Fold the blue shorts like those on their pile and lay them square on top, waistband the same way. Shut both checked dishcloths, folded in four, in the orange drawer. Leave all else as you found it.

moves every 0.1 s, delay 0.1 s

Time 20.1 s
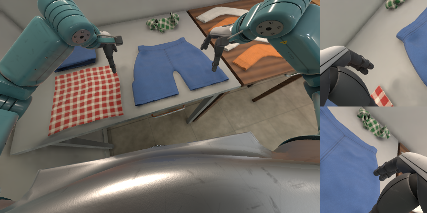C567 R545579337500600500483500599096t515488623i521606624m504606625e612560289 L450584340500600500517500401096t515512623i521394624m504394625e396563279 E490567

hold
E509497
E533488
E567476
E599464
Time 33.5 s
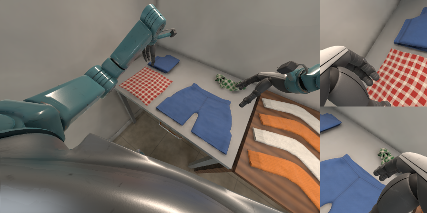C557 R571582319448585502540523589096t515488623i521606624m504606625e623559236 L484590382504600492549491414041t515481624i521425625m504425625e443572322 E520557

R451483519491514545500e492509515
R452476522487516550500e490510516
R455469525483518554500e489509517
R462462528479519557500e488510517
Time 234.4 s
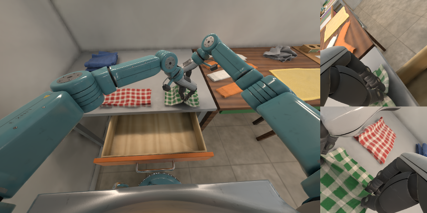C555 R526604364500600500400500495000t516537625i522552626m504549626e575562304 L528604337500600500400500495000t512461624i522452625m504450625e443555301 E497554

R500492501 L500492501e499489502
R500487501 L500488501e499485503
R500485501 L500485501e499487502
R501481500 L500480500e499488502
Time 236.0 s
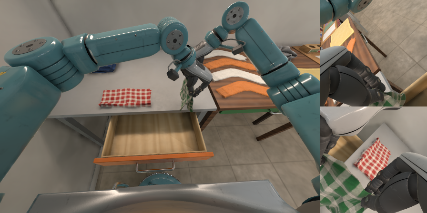C555 R529578346500600500400500496000t516537625i522552626m504549626e592558298 L531578319500600500400500495000t512461624i522452625m504450625e437536304 E497554

R504503473 L503504473499500500500e497498500
R503504474 L503504473
R503504474 L503504474e499504500
R503505474 L503504474
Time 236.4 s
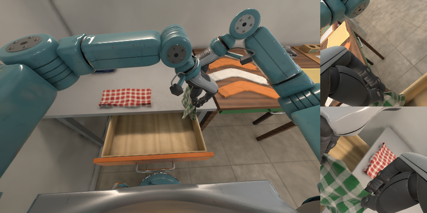C555 R531580334500600500400500496000t516537625i522552626m504549626e599561293 L532580307500600500400500495000t512461624i522452625m504450625e436536303 E497554

R503506474e517503486 L504505473
R503508474 L504508474
R503511475 L503512475
R502516479 L502516478
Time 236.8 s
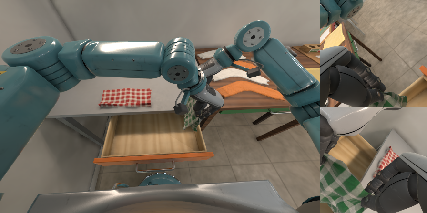C555 R532583323500600500400500496000t516537625i522552626m504549626e606563287 L533583296500600500400500495000t512461624i522452625m504450625e437537304 E497554

R502520483 L502519482
R502522488 L501522488
R501522492 L501522492
R500519495 L500520494
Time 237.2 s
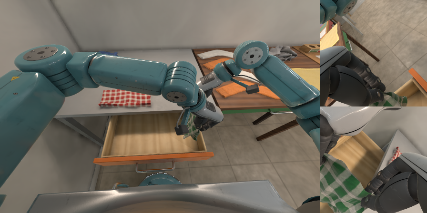C555 R532592318500600500400500496000t516537625i522552626m504549626e610566281 L534592291500600500400500495000t512461624i522452625m504450625e438542303 E497554

R500516497 L500516496
R500513498 L500513498
R500511499 L500510499
R500506499 L500506499
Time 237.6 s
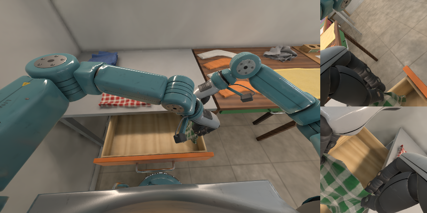C555 R532598316500600500400500495000t516537625i522552626m504549626e610569279 L534598289500600499400500495000t512461624i522452625m504450625e438546303 E497554

R500502500
hold
L500500500
hold
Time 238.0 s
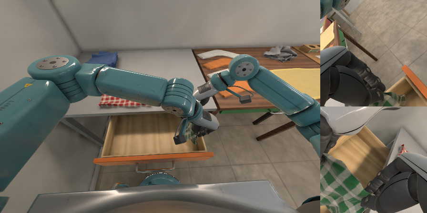C555 R532598316500600500400500495000t516537625i522552626m504549626e610569279 L534598289500600500400500495000t512461624i522452625m504450625e438546303 E497554

hold
hold
hold
hold
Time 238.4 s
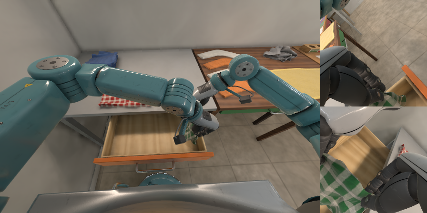C555 R532598316500600500400500495000t516537625i522552626m504549626e610569279 L534598289500600500400500495000t512461624i522452625m504450625e438546303 E497554

R500501500
R502504500 L502503500500500499500
R504507500500500499500 L504507500
R506511501500500498500 L506511500500500498500
R508514501500500498500 L507514500501500498500
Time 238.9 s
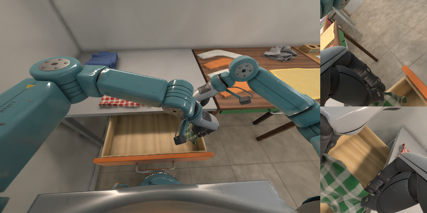C555 R533600316501600500400501495000t516537625i522552626m504549626e611569278 L535600289501600499400501495000t512461624i522452625m504450625e439548303 E497554

R509517500500500498500 L508517500501500498500
R510518500500500497500 L510519500500500497500e506512497
R508520501500500496500 L509520500500500496500
R506520501501500496500 L506521500500500496500
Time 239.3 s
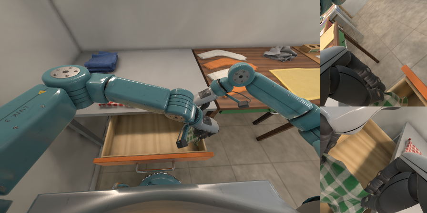C555 R537607317504600500400504496000t516537625i522552626m504549626e612570276 L538607290504600500400504495000t512461624i522452625m504450625e441552302 E497554

R499520500501500495500 L499520500500500495500
R493519500500500495500 L492519500500500495500
R485515499500499495500 L485515499501500495500
R481512499501500496500 L481512499501500496500
